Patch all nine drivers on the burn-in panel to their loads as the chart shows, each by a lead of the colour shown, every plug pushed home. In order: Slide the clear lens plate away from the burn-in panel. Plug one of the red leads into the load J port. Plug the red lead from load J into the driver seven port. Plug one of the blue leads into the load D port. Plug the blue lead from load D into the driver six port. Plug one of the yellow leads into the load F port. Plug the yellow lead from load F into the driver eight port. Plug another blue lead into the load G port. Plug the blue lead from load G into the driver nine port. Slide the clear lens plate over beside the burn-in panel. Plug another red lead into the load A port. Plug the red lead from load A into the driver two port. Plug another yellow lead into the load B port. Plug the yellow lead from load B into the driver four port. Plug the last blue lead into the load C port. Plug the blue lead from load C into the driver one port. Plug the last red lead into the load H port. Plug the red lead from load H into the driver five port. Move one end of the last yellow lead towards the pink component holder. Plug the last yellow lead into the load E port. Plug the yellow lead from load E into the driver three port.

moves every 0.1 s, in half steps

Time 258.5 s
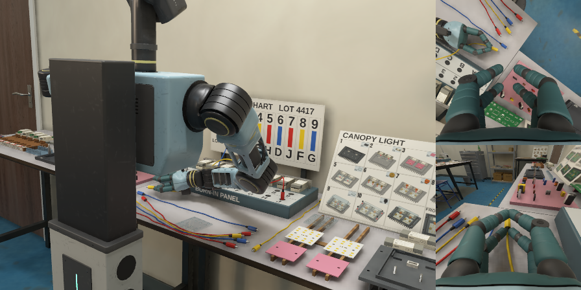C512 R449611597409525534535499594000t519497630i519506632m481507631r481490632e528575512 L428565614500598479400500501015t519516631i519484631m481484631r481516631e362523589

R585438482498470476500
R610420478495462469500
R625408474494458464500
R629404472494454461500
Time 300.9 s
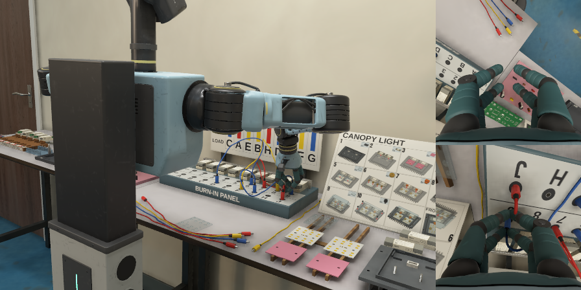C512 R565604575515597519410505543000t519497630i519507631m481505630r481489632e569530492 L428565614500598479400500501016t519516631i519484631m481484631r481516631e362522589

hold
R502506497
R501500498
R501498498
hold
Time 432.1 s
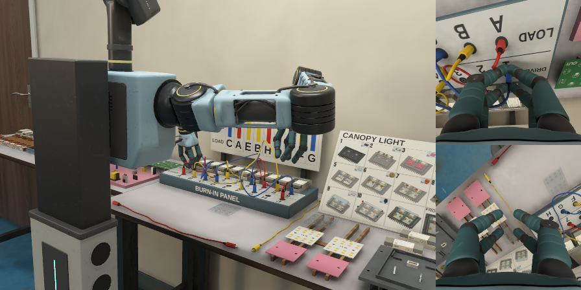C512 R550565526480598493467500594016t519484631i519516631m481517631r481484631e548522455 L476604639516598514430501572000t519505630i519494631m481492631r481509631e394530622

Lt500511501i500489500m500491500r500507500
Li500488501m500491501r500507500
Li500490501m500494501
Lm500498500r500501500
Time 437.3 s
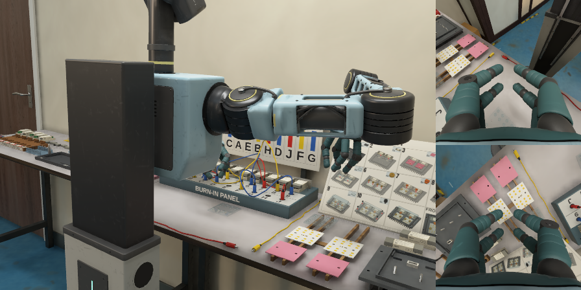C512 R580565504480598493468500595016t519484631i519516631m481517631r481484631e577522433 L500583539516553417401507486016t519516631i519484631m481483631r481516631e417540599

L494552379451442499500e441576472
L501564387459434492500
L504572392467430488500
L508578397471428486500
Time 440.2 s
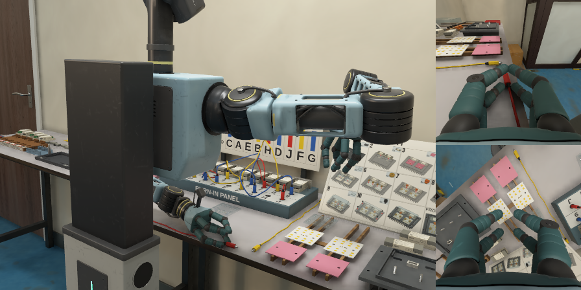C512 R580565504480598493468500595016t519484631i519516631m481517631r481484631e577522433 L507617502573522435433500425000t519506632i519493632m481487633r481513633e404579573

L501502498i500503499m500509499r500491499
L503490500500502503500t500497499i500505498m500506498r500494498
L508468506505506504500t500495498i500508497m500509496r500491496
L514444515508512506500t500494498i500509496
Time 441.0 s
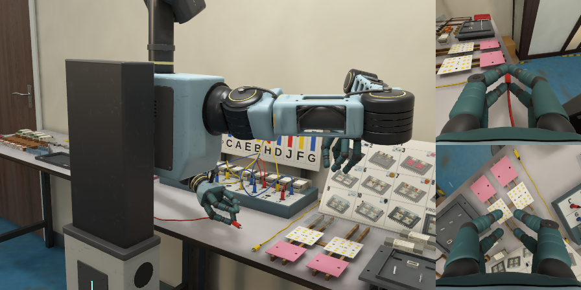C512 R580565504480598493468500595016t519484631i519516631m481517631r481484631e577522433 L513602509558536427421502439000t519504631i519495632m481492631r481508631e425556594

L545392585542552528500e601298534
L550394588549552528500
L553406590556546526500
L553426590562538523500
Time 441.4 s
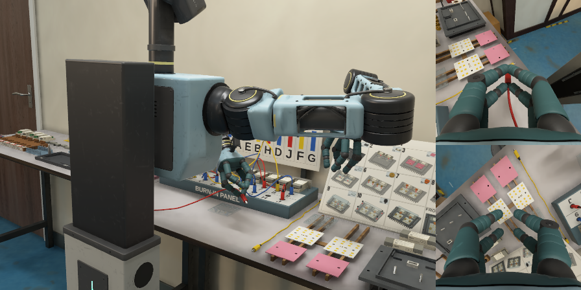C512 R580565504480598493468500595016t519484631i519516631m481517631r481484631e577522433 L520588523531562428407503463000t519504631i519495632m481492631r481508631e440526597

L555448592569532518500
L556462593573528516500e580390442
L557470591575526512500
L556474593576526511500
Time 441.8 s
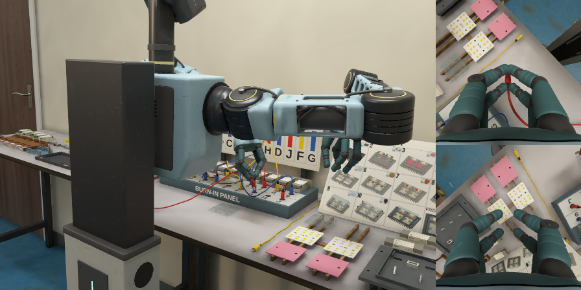C512 R580565504480598493468500595016t519484631i519516631m481517631r481484631e577522433 L529582538515587453402506480000t519504631i519495632m481492631r481508631e452509590

L556476593576526511500
L555478594578524512500e575448414
L555482594576524511500e575460411
L552486592575524510500e571476413
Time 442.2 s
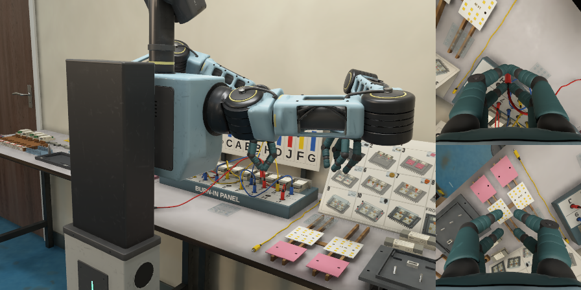C512 R580565504480598493468500595016t519484631i519516631m481517631r481484631e577522433 L538580554505599490400504496000t519504631i519495632m481492631r481508631e463500578

L548496587567522509500e562504431
L540518574554518507500e552536459
L530536557538512505500e539558484
L521546540e527564500
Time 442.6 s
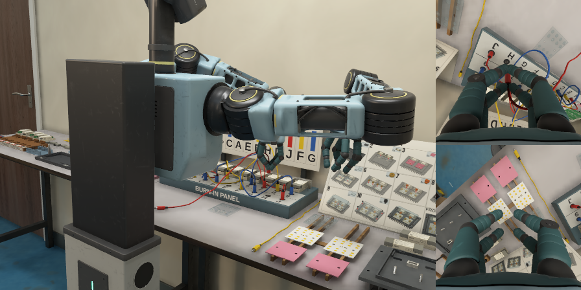C512 R580565504480598493468500595016t519484631i519516631m481517631r481484631e577522433 L545583566501598518400500506000t519504631i519495632m481492631r481508631e472503570

L511542523e515554506
L503528510e508536506
hold
hold
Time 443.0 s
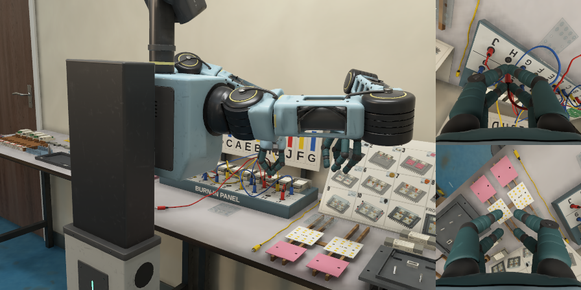C512 R580565504480598493468500595016t519484631i519516631m481517631r481484631e577522433 L546587568501598521400499506000t519504631i519495632m481492631r481508631e474509571

hold
hold
L497500493
L496502482502500501500
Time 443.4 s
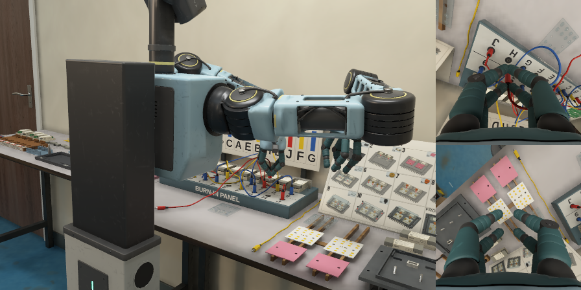C512 R580565504480598493468500595016t519484631i519516631m481517631r481484631e577522433 L546588568501598521400500506000t519504631i519495632m481492631r481508631e474509571

L495504466503500502500e510510490
L495508456e513516489
L495518462504500501500e514522491
L495530476504500501500
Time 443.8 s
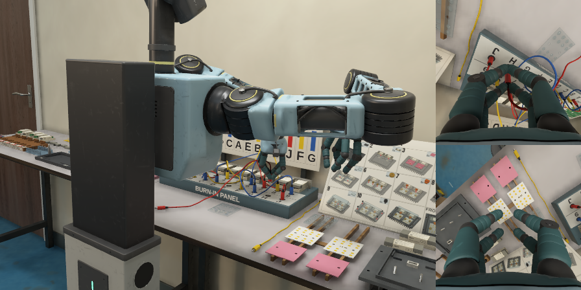C512 R580565504480598493468500595016t519484631i519516631m481517631r481484631e577522433 L546589562500597523400498506000t519504631i519495632m481492631r481508631e475511569

L496544499e510538500
L497552518e504548508
L499550529e503548510
L498540530e501538508
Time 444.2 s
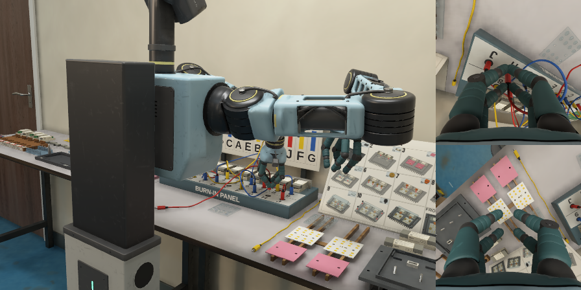C512 R580565504480598493468500595016t519484631i519516631m481517631r481484631e577522433 L546597565499597523400498506000t519504631i519495632m481492631r481508631e476517570

L498528526500500500500
L498520523
L498514516
L497510510
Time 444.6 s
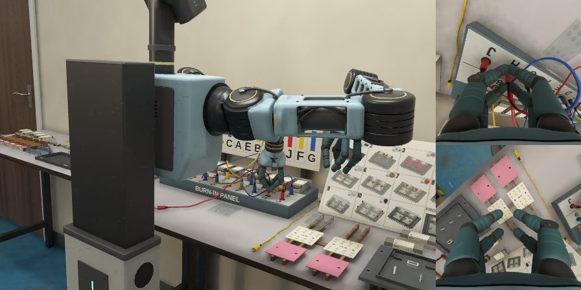C512 R580565504480598493468500595016t519484631i519516631m481517631r481484631e577522433 L546601568499597523400498506000t519504631i519495632m481492631r481508631e476521571

L496508505
L496508502
L496508499
L496510499
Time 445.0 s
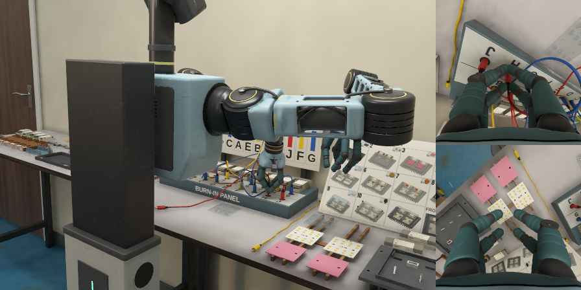C512 R580565504480598493468500595016t519484631i519516631m481517631r481484631e577522433 L546602569499597524400498506000t519504631i519495632m481492631r481508631e476521571

L497512500
L497512500
hold
hold
L498508499
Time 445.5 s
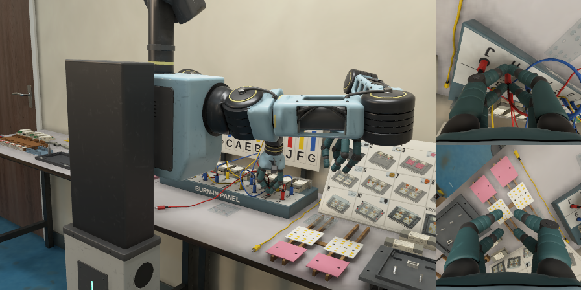C512 R580565504480598493468500595016t519484631i519516631m481517631r481484631e577522433 L546603569499597524400498506000t519504631i519495632m481492631r481508631e476522571

hold
hold
hold
L496510499
L496514499
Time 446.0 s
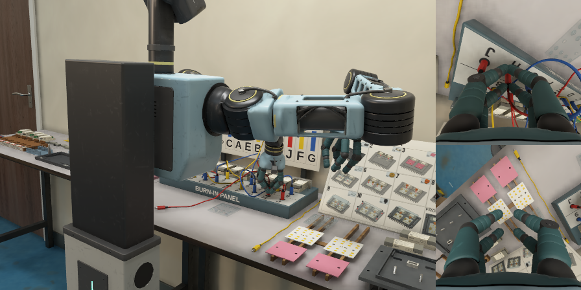C512 R580565504480598493468500595016t519484631i519516631m481517631r481484631e577522433 L546603569499597524400498506000t519504631i519495632m481492631r481508631e476522571

L496518499
L497520498
L498518499
hold
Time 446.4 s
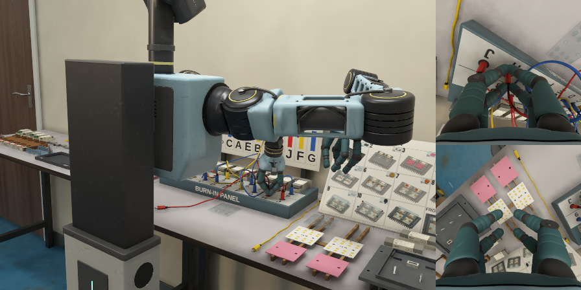C512 R580565504480598493468500595016t519484631i519516631m481517631r481484631e577522433 L546604569499597524400498506000t519504631i519495632m481492631r481508631e476523570

L497504500e496514505
L497498500e494514508
L497496500
hold
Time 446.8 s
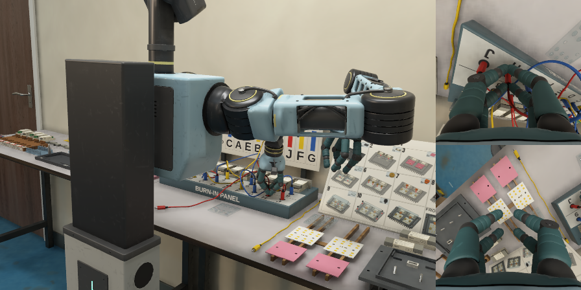C512 R580565504480598493468500595016t519484631i519516631m481517631r481484631e577522433 L546604569499597524400498506000t519504631i519495632m481492631r481508631e476524571

hold
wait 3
Lt500479487i500533476m500532478r500468478
Lt500492494i500518488m500518489r500482489
Lt500506499i500497497m500499498r500501498
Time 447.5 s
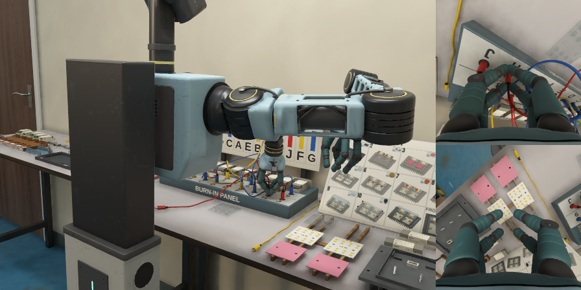C512 R580565504480598493468500595016t519484631i519516631m481517631r481484631e577522433 L546604569499597523400498506000t519504631i519494632m481492631r481508631e476524572

Lt500512501i500489500m500492500r500508500
Lt500510501m500492500r500509500
Li500492501m500493501
Lm500497500r500503500
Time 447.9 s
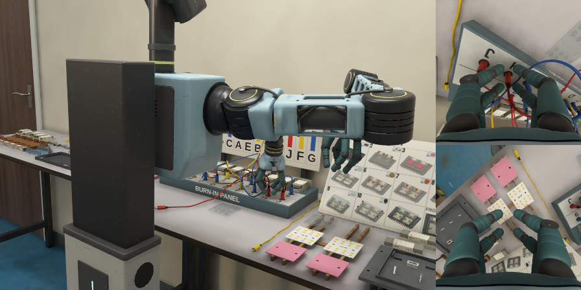C512 R580565504480598493468500595016t519484631i519516631m481517631r481484631e577522433 L546604569499597523400498506014t519516631i519485631m481484631r481516631e476524572

hold
L496490499m500501500r500499500
L496472499
L497440500
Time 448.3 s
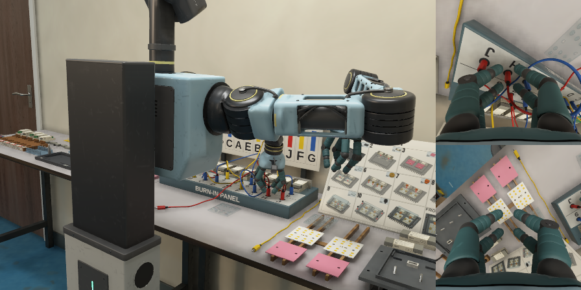C512 R580565504480598493468500595016t519484631i519516631m481517631r481484631e577522433 L546602569499597523400498506016t519516631i519484631m481484631r481516631e475524572

L498404499
R493500503 L493382500
R486500505499500502500 L485372504497500500500e479434512
R466504520498500506500 L459386512494500501500
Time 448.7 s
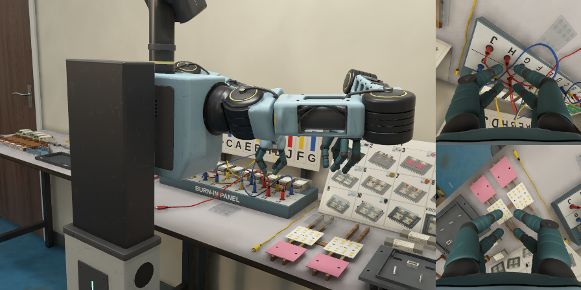C512 R580565504480598493468500595016t519484631i519516631m481517631r481484631e577522433 L545587569500597523400498506016t519516631i519484631m481484631r481516631e473516574

R436510540496502512500 L424412526490498500500
R405518562494502518500t500496500i500504500m500503500r500497500 L386440541487498501500
R382522577492504524500 L359462551484498501500e372464588
R369526585492504529500 L341474555482498501500e352476585
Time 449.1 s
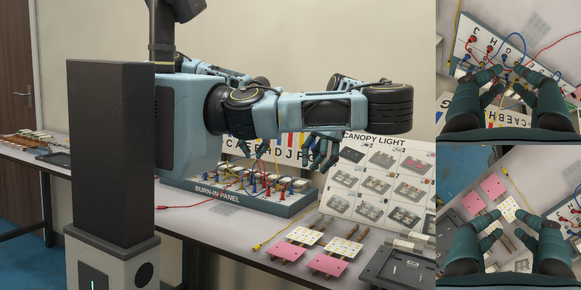C512 R565568514470595490469501595022t519481631i519519631m481519631r481481631e580519441 L528574575501599517400499506016t519516631i519484631m481484631r481516631e458507585

R363526586493504530500 L336480556479496502500e341484572
R362528588493504530500e514482609 L334482555479496502500
R362528588495504531500e507490619 L334484555479496502500
R362528588492504531500e500496626 L334484555479498502500
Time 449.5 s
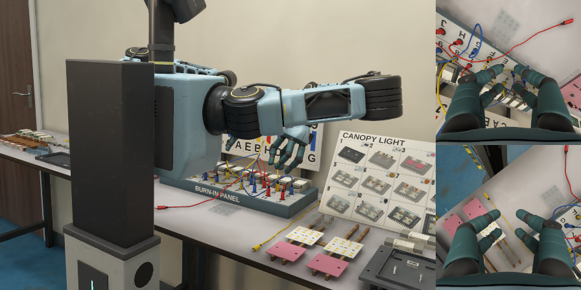C512 R544573528456588486470500595024t519480631i519520631m481519631r481481631e583515459 L503571584501600506400501504016t519516631i519484631m481484631r481516631e432505596

R362528588492504531500e493506626 L333486557478498504500
R361528589493506530500e484516627 L334484555479498505500
R361528589495506531500e476526626 L334484555480498503500
R362530588495506531500e467536624 L335484553480498503500
